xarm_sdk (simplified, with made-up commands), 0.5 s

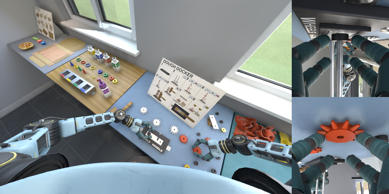R 223 -290 26, -5 64 -77, -100 -8 0, 40, tips 18 -28 131, 19 28 131, -19 17 129, -19 -17 129. L 300 -8 46, -24 -82 -51, 96 -28 0, 27, tips 18 22 131, 19 -21 130, -19 -22 130, -19 22 131. Base. Camera 123 4 703, 56 4 -82, 6 -100 0
right.set_servo_cartesian([223.1, -290.3, 25.9, 179.8, 39.9, -85.6])
right.set_gripper_position(306)
right.move_thumb(18.1, -28.0, 130.8)
right.move_index(18.6, 28.5, 130.8)
right.move_middle(-18.6, 16.5, 128.7)
right.move_ring(-18.6, -16.8, 128.7)
left.set_servo_cartesian([299.9, -7.7, 45.7, -179.9, 59.1, 73.9])
left.set_gripper_position(205)
left.move_thumb(18.2, 21.8, 131.1)
left.move_index(18.6, -21.4, 130.5)
left.move_middle(-18.6, -21.6, 130.3)
left.move_ring(-18.6, 22.1, 131.0)
base.move(0.0, 0.0, 0.0)

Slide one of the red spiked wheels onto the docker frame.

right.set_servo_cartesian([223.1, -290.9, 26.3, 179.9, 40.0, -85.5])
right.set_gripper_position(469)
right.move_thumb(18.3, -37.5, 131.4)
right.move_index(18.6, 40.2, 130.9)
right.move_middle(-18.6, 37.1, 131.3)
right.move_ring(-18.6, -36.4, 131.4)
left.set_servo_cartesian([299.6, -8.1, 45.1, -179.8, 59.0, 73.9])
left.set_gripper_position(226)
left.move_thumb(18.4, 22.6, 131.4)
left.move_index(18.6, -22.5, 130.3)
left.move_middle(-18.6, -21.3, 130.3)
left.move_ring(-18.6, 21.7, 130.6)
base.move(0.0, 0.1, 0.0)
